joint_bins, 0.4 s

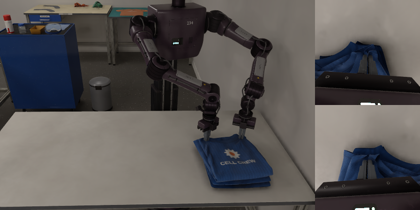R joints 67 3 -104 66 -67 -15 136, 445 29 861, 0 0 -100, -29 96 0, 2. L joints 66 37 -97 77 -64 -14 85, 488 216 861, 0 0 -100, 67 74 0, 2. Torso joints 877. Base. Camera 1480 -631 1753, -81 30 -50, 34 94 1

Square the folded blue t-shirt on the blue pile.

130 130 130 134 124 127 132 4 130 131 130 134 125 127 131 5 128 128 128 128
